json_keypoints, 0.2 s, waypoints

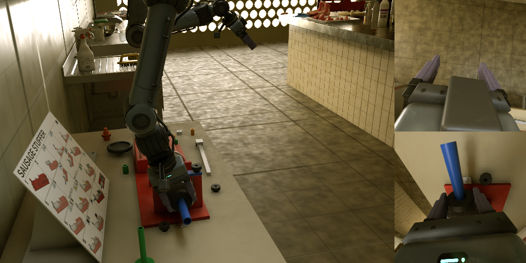R 19 -510 76, 31 13 -94, -95 -1 -31, 59. L 466 273 346, 64 6 -77, -3 -99 -10, 94. Base. Camera -102 -1440 643, 17 91 -37, 98 -20 -4
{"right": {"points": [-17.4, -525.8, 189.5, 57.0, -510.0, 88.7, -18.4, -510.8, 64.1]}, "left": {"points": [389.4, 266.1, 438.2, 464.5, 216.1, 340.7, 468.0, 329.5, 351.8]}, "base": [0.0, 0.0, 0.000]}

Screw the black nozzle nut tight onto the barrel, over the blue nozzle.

{"right": {"points": [-9.1, -518.5, 189.5, 50.8, -499.6, 82.2, -12.5, -499.7, 66.6]}, "left": {"points": [389.4, 268.1, 438.9, 464.5, 218.2, 341.3, 468.0, 331.6, 352.6]}, "base": [-0.1, -0.2, 0.000]}
